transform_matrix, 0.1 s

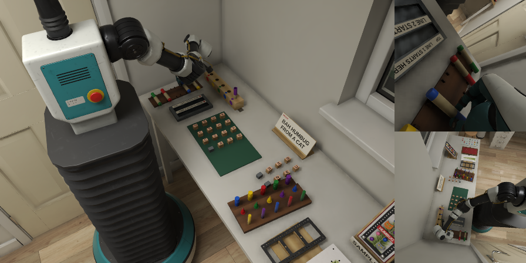R 390 -437 791, 31 5 -95, -14 99 0, 4, tips 15 32 124, 16 58 125, 7 44 63, -10 41 58, -21 39 53. Base. Camera -881 -93 1850, 65 -20 -74, -36 -93 -7
matrix: -0.941 -0.144 0.307 0.390 -0.136 0.990 0.045 -0.437 -0.311 0.000 -0.951 0.791; gripper: 0.004; thumb: 0.015 0.032 0.124; index: 0.016 0.058 0.125; middle: 0.007 0.044 0.063; ring: -0.010 0.041 0.058; little: -0.021 0.039 0.053
base: 0.000 0.000 0.000

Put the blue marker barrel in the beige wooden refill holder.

matrix: -0.963 -0.093 0.252 0.383 -0.099 0.995 -0.010 -0.447 -0.250 -0.034 -0.968 0.821; gripper: 0.000; thumb: 0.016 0.045 0.121; index: 0.018 0.045 0.121; middle: 0.006 0.044 0.063; ring: -0.010 0.041 0.057; little: -0.020 0.039 0.054
